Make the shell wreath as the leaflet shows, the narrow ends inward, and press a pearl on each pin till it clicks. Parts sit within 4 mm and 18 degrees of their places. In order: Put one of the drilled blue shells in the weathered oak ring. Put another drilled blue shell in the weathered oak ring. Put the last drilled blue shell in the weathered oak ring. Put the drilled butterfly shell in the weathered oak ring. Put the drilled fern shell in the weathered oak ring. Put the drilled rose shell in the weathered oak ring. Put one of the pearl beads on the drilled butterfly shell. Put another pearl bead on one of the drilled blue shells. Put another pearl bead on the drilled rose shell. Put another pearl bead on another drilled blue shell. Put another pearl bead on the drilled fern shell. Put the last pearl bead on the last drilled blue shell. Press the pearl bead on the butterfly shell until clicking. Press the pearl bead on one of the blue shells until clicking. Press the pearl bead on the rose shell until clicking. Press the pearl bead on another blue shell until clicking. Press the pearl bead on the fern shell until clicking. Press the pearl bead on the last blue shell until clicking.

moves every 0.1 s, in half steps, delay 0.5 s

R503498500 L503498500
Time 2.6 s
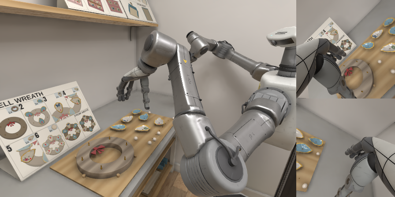C521 R549565508500600500424500565103t509490633i525612635m507613635r489613631e629522554 L491560400500600500576500435104t509510633i525388635m506387635r489387631e536565319

hold
R504494499
R504490499e497494500 L504498499e500498500
R503486500e497490500 Le502498499
R503484500e497486500 Le502498499
R503480500e497484500 Le502496499
R503476500e497480500 Le503494498
R504474499e497476500 Le506494498
R504470499e497472500 Le506494498
R503466500e497470500 L503500500e506494498
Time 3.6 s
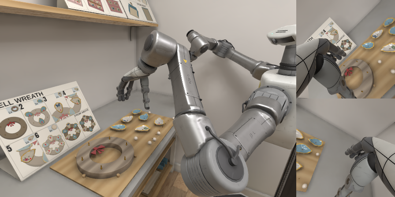C521 R549563508500600500424500565103t509490633i525612635m507613635r489613631e629520554 L491560399500600500576500435104t509510633i525388635m506387635r489387631e537565319

R503464500e497468500 Le508492497
R503462500e497466500 Le509490496
R504460499e497462500 Le510490497
R504458499e497460500 Le510490497
R503456500e497460500 Le512488496
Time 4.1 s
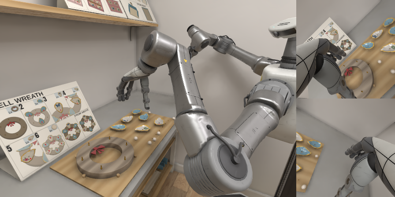C521 R549556508500600500424500565103t509490633i525612635m507613635r489613631e629513554 L491560399500600500576500435104t509510633i525388635m506387635r489387631e538563319

R503456500e497460500 Le512488496
R503454500e499458498 L504498499e513486498
R503452500e499458498 Le513486498
R504452499e499460498 Le513486498
R504454499e499460498 Le512486499
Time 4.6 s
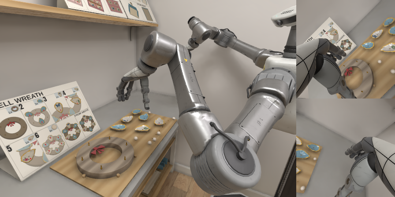C521 R549545508500600500424500565103t509490633i525612635m507613635r489613631e629503554 L491560400500600500576500435104t509510633i525388635m506387635r489387631e541561318

R504456502e499462498 Le512486499
R504460502e497464500 Le513486501
R503458500e497462500 Le513484501
R503458500e497462500 Le514484499
R504458499e497462500 Le514484499
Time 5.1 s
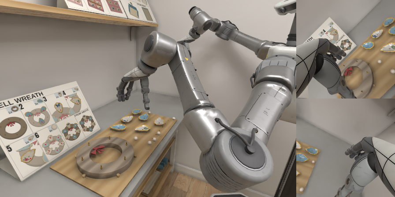C521 R549533508500600500424500565103t509490633i525612635m507613635r489613631e629491554 L491560399500600500576500435104t509510633i525388635m506387635r489387631e545557317

R504460499e497462500 Le513484501
R503462500e497464500 Le514484502
R503464500e496466501 Le514482502
R504468499e496466501 L503496500e514482502
R504472499e497470500 Le511484502
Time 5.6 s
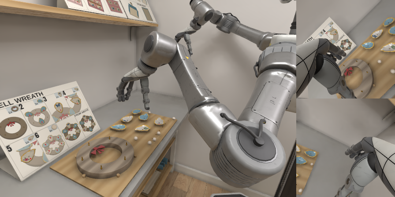C521 R549522508500600500424500565103t509490633i525612635m507613635r489613631e629480554 L491560399500600500576500435104t509510633i525388635m506387635r489387631e549553316

R503474500e497476500 Le508488501
R503476500e497482500 Le507492503
R504478499e497484500 Le504492502
R504484499e496488498 L504496499
R504488499e496492498
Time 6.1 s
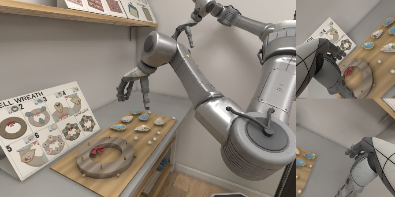C521 R549513508500600500424500565103t509490633i525612635m507613635r489613631e629470554 L491560400500600500576500435104t509510633i525388635m506387635r489387631e553549316

R506492501e497498500
R504494502e500498500
hold
hold
L503496500
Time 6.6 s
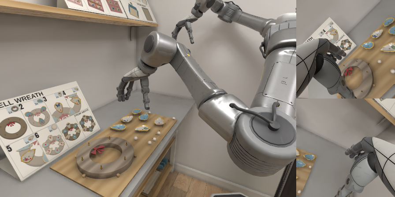C521 R549508508500600500424500565103t509490633i525612635m507613635r489613631e629464554 L491560399500600500576500435104t509510633i525388635m506387635r489387631e555546316

R504498499
B501500501
B507501507
R503498500 B518502518
B530504530
B539505539
B543506542
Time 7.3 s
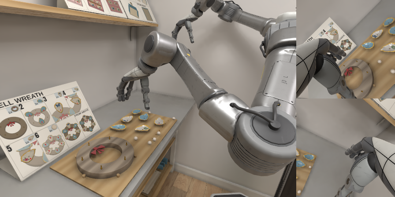C521 R549507508500600500424500565103t509490633i525612635m507613635r489613631e629463554 L491560399500600500576500435104t509510633i525388635m506387635r489387631e556546316

B542506541
B536505536
B526503527
B513501514
hold
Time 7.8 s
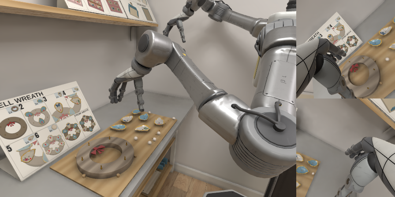C521 R532507505500600500419500558103t509490633i525612635m507613635r489613631e607463557 L483560392500600500581500442104t509510633i525388635m506387635r489387631e554546315

hold
hold
hold
hold
hold
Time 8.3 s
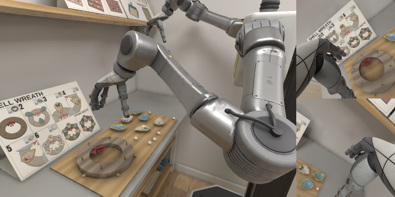C521 R508507498501600500413500549103t509490633i525612635m507613635r489613631e578463560 L472561381501600501587500451104t509510633i525388635m506387635r489387631e554546312

hold
hold
R506498501
Lr500504501
Lr499525499
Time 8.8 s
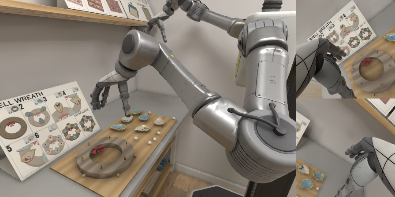C521 R509507499500600500413500549103t509490633i525612635m507613635r489613631e578463560 L473560381500600500587500451104t509510633i525388635m506387635r489387631e553546312

Li501500500r499561478
Lr500563450
Lr502538445
Lr502510464
Lr501499488
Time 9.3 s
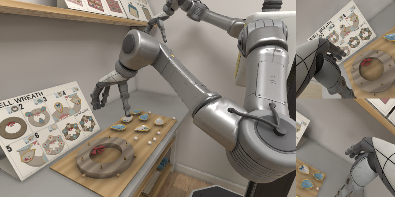C521 R509507499500600500413500549103t509490633i525612635m507613635r489613631e578463560 L473560381500600500587500451104t509510633i525388635m506387635r489387631e553546312

Lr500500496
L504502509t501496501i500503501m500502500r500500498
L511510532t501492501i500507501m500506500
L516520557500498500500t502490500i500510500m500509500
L520530579t502490500i500510500m500511500
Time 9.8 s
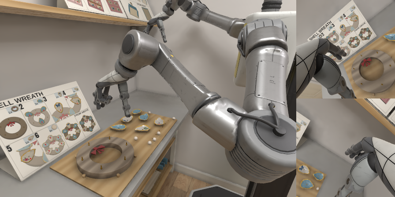C521 R509507499500600500413500549103t509490633i525612635m507613635r489613631e578463560 L473560381500600500587500451104t509510633i526388635m506387635r489457576e553546312

L524534591498498501500t501492500i500509499m500511500
L524536596t501496500i500503500m500505500
L524538596501498502500t500499500i500499500m501500500
L526538597t500492500i500503500m500503500r500500499e466556573
L527536596501498502500t500499500i500503500m500502500
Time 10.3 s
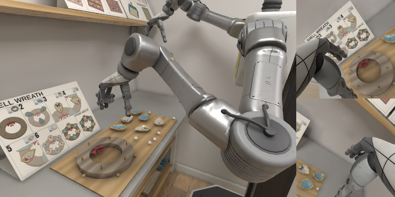C521 R509507499500600500413500549103t509490633i525612635m507613635r489613631e578463560 L475563388500600500588500452092t510502634i526396636m506393635r489457572e551548315

L526536597500498500500t500494500m500504500
L526538597500498500500t500503500m500501500
L524538596500498500500r500500501
L524536596503498500500m500499500
L524538596503498500500
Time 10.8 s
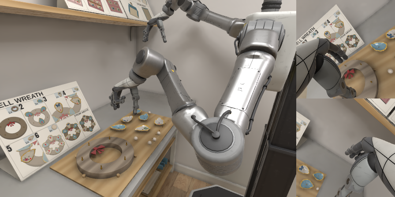C521 R509507499500600500413500549103t509490633i525612635m507613635r489613631e578463560 L480574413500600500589500454076t511494634i526402636m507402635r489457572e540559330

L526538595500498500500
L526538595500498500500
L526538597501498502500
L526538597501498502500
L524536596500498500500e501514583
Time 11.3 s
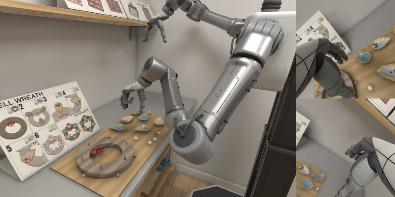C521 R509507499500600500413500549103t509490633i525612635m507613635r489613631e578463559 L486584440500600500590500456073t511493634i526405636m507405635r489457572e534572352

L524538596500498500500e502510582
L525540593503498500500e507510579
L523544587503498500500
L518548573501498502500
L513548545
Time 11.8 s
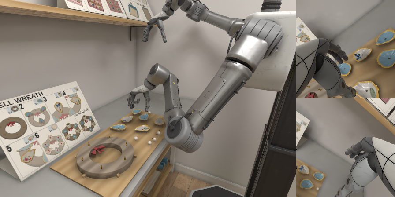C521 R509507499500600500413500549103t509490633i525612635m507613635r489613631e578463559 L491595466500600499591500458073t511494634i526405636m507404635r489457572e534580376

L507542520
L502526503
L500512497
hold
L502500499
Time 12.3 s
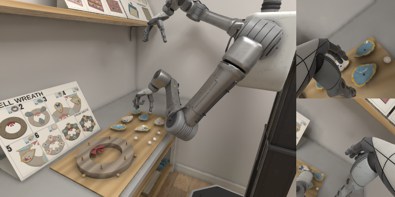C521 R509507499500600500413500549103t509490633i525612635m507613635r489613631e578463559 L497607491500600499592500460073t511494634i526405636m507404635r489457572e536583397

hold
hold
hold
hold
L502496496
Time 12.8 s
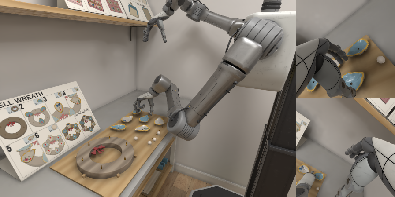C521 R509507499500600500413500549103t509490633i525612635m507613635r489613631e578463559 L497614493500600500592500460073t511494634i526405636m507404635r489457572e538584398

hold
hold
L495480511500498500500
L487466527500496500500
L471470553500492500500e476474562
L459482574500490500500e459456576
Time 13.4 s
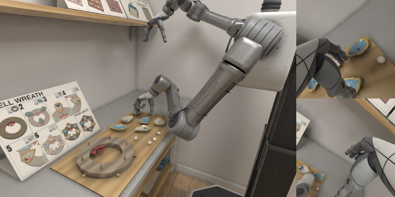C521 R509507499500600500413500549103t509490633i525612635m507613635r489613631e578463559 L497614493500600500592500460073t511494634i526405636m507404635r489457572e538584398

L455492581500490500500e454448580
L458502575501490502500e470456575
L472518550
L488528521501496502500
L496522505
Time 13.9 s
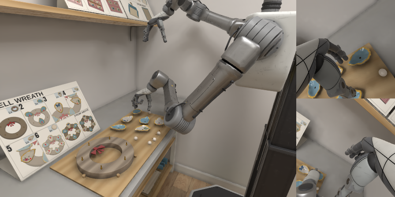C521 R509507499500600500413500549103t509490633i525612635m507613635r489613631e578463559 L493609501500600500593500464073t511494634i526405636m507404635r489457572e535581406

L500510500
hold
L502500499
hold
hold
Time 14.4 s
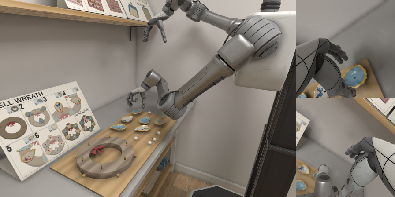C521 R509507499500600500413500549103t509490633i525612635m507613635r489613631e578463559 L484613515500600499595499470073t511494634i526405636m507404635r489457572e530572421

L502516499503496500500
L500534500501494502500
L500538500500496500500
L502528499500498500500
L503516498
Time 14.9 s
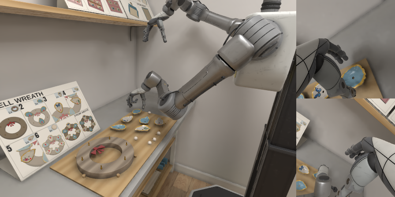C521 R509507499500600500413500549103t509490633i525612635m507613635r489613631e578463559 L484614515500600499595500470073t511494634i526405636m507404635r489457572e530573422

L502506499
L502500499
hold
hold
Lt500499500i500501500m500502500
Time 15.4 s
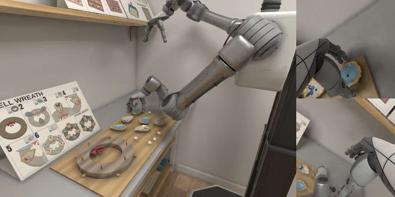C521 R509507499500600500413500549103t509490633i525612635m507613635r489613631e578463559 L484622516500600500596500473073t511494634i526405636m507404635r489457572e533574423

Lt501495500i500505500m500505500
Lt501492500i500508500m500508500
Lt502490500i500510500m500510500
Lt502489500i500511500m500511500
Lt500501500i500501500m500500499
Lt500496500i499501500m500499500r500500499
Lt500492499i499503499m500500499r500500497
L502494499t500491499
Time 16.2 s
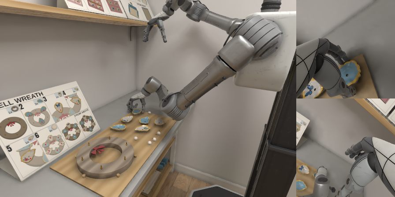C521 R509507499500600500413500549103t509490633i525612635m507613635r489613631e578463559 L484623516500600500596500473064t512490634i526409636m507409635r489457572e533574423

L502470499t500491499i500506499m500504499r500500497
L501444494t500492500i500507500m500505500r500500497e482486498
L494428477500498500500t500492500r500500497
L485428454500494500500t500491500m500504500r500500497
L476452426500492500500t500490499m500503499r500500497
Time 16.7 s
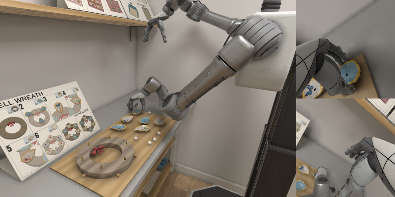C521 R509507499500600500413500549103t509490633i525612635m507613635r489613631e578463559 L484623516500600500596500473057t513486634i525412636m507414635r489457571e533574423

L468478405499490498500t500490499r500499497
L466490394499490498500t500490499r500499497e484508423
L465492392498490501500t500491499e486504419
L465492392498488501500t500491499r500499498e491504423
L466492394499488498500e495502425
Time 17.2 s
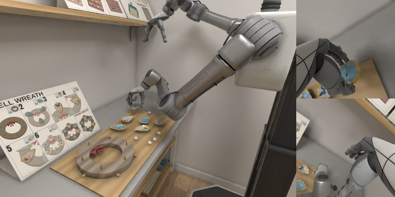C521 R509507499500600500413500549103t509490633i525612635m507613635r489613631e578463559 L483609511499600500597501475055t513486634i526414636m507416635r489457566e529573419

L467494396499490498500e496500426
L465494397498490501500t500491499r500498499e499496427
L464492395498488501500e500494428
L466492394499488498500e500490428
L467492396499490498500e503488429
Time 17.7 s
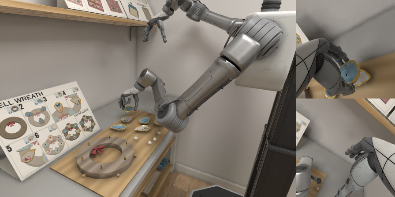C521 R509507499500600500413500549103t509490633i525612635m507613635r489613631e578463559 L474605484499600501599501484055t513486634i526413636m507415635r489455562e527576397

L466490398498490501500e505486432
L466492398498490501500e507484434
L469492402500490500500e507484438
L476492419500490500500e507484451
L484494443498492501500
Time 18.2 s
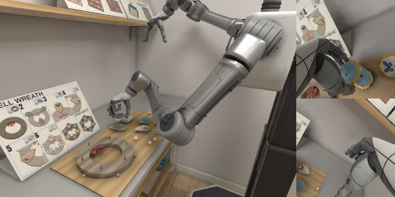C521 R509507499500600500413500549103t509490633i525612635m507613635r489613631e578463559 L464604455500600500600500494055t513486634i526413636m507415635r489453560e528575375

L489496468
L498498487
L500496497
hold
hold
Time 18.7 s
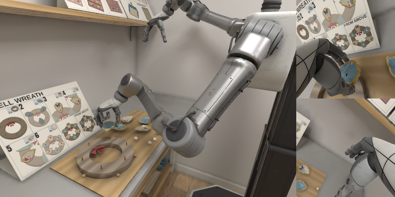C521 R509507499500600500413500549103t509490633i525612635m507613635r489613631e578463559 L455602429500600501600500504055t513486634i526413636m507415635r489453560e530571357

hold
hold
hold
L505498504
hold
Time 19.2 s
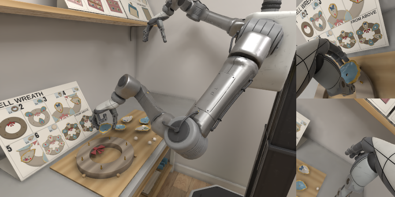C521 R509507499500600500413500549103t509490633i525612635m507613635r489613631e578463560 L453602424500600500600500505055t513486634i526413636m507415635r489453560e531570355

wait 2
L511514509
L519532516
L519538516
L515534514
L510528507
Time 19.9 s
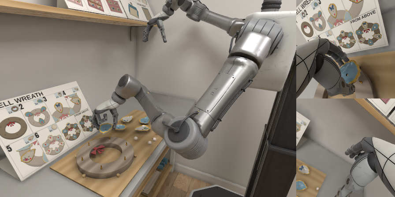C521 R509507499500600500413500549103t509490633i525612635m507613635r489613631e578463559 L454602424500600500600500505055t513486634i526413636m507415635r489453560e531570355

L506522501
L503520500
L503518500
L503508500
L503502500
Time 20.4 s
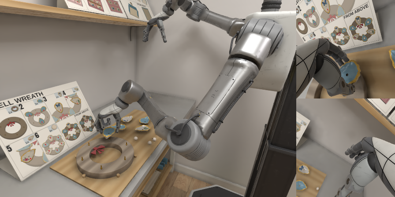C521 R509507499500600500413500549103t509490633i525612635m507613635r489613631e578463559 L457610428500600500600500505055t513486634i526413636m507415635r489453560e534574357

hold
hold
hold
Lt500495500i499503500m500501500
Lt500499500i500500501m500501500
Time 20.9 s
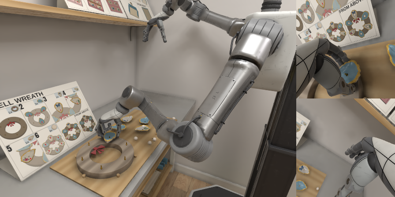C521 R509507499500600500413500549103t509490633i525612635m507613635r489613631e578463559 L457615428500600500600500505055t513486634i526413636m507415635r489453560e536575358

L503496500t500501500i500499500m500499500
hold
Lt500501500i500499499m500499500
Lt500501500i500499500m500499500
Lt499505500i500495500m500495500
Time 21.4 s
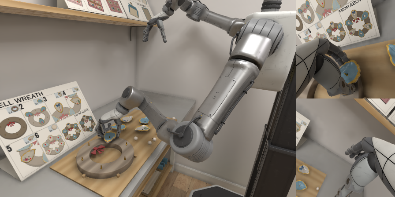C521 R509507499500600500413500549103t509490633i525612635m507613635r489613631e578463559 L457615428500600500600500505056t513486634i526413636m507415635r489453560e536575358

Lt499507500i500493500m500491500r500502505
Lt499505500
Lr500501506
Lr500501506
Lr500501505
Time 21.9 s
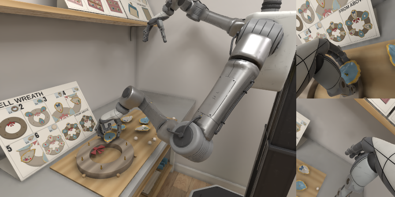C521 R509507499500600500413500549103t509490633i525612635m507613635r489613631e578463559 L457615428500600500600500505060t512488634i526411636m507413635r489453560e536575358

Lr500501504
L503496500r500501502
L503482500
L503456500e482486498
L514444517500504500500
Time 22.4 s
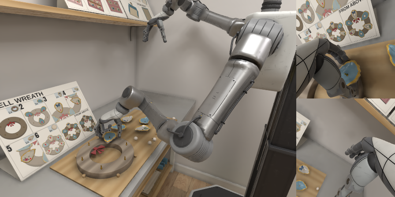C521 R509507499500600500413500549103t509490633i525612635m507613635r489613631e578463559 L457615428500600500600500505073t511494634i526404636m507405635r489456568e536575358

L534450540500510500500
L550466563500514500500
L560486577499518498500
L565500584499520498500e496514542
L565504584500522500500e498512541
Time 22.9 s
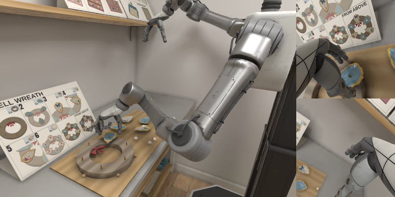C521 R509507499500600500413500549103t509490633i525612635m507613635r489613631e578463559 L457609428499600500600501505073t511494634i526404636m507405635r489457571e535574357

L567504583500522500500e500514544
L570506583502522499500e502516550
L567504583502520499500e501514553
L565504584502520499500e501512556
L565508584500520500500e504510556
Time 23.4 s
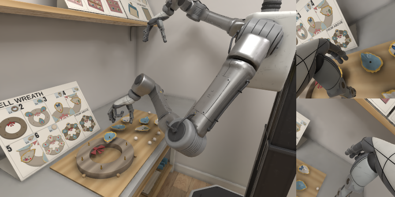C521 R509507499500600500413500549103t509490633i525612635m507613635r489613631e578463559 L471604447499600500599501489073t511494634i526404636m507405635r489457571e533576365

L564512582500520500500
L553520563502516499500
L531534537502510499500
L515534514
L507520503502502499500
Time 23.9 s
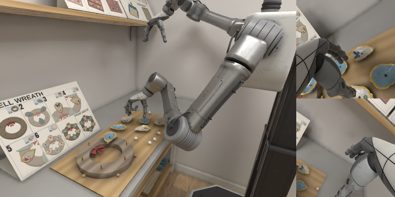C521 R509507499500600500413500549103t509490633i525612635m507613635r489613631e578463559 L489606470499600500595501470073t511494634i526404636m507405635r489457571e534580378

L502506499
hold
hold
hold
hold
